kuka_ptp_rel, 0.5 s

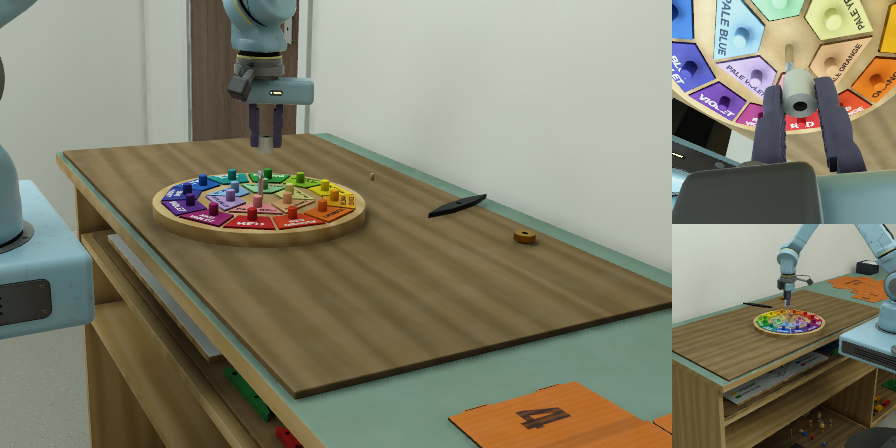R joints -8 34 16 116 -26 37 -36, 487 153 879, 1 0 -100, 88 -48 1, 20. Torso joints 495. Base. Camera 3 -894 1126, 48 82 -31, 87 -50 4

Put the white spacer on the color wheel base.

PTP_REL {A1 -0.43, A2 0.70, A3 -0.79, A4 1.96, A5 -0.03, A6 -3.17, A7 1.68}
GRIP(0.0)
